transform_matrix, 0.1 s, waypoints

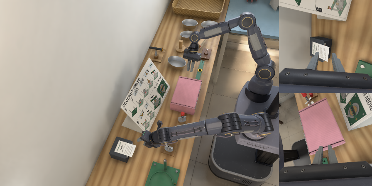R 524 -129 161, -2 52 -85, 96 -24 -17, 14. L 663 469 161, 62 -1 -78, -78 0 -62, 36. Base. Camera 355 976 1464, 27 -51 -81, -94 -34 -10
right matrix: 0.294 0.955 -0.025 0.524 0.820 -0.239 0.519 -0.129 0.490 -0.173 -0.854 0.161; gripper: 0.014
left matrix: -0.006 -0.782 0.623 0.663 -1.000 0.003 -0.006 0.469 0.003 -0.623 -0.782 0.161; gripper: 0.036
base: 0.000 0.000 0.000

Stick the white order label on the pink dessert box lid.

right matrix: 0.307 0.951 -0.024 0.525 0.817 -0.250 0.520 -0.130 0.489 -0.179 -0.854 0.160
left matrix: -0.004 -0.763 0.646 0.688 -1.000 0.005 -0.001 0.509 -0.003 -0.646 -0.763 0.119
base: -0.001 0.000 0.001
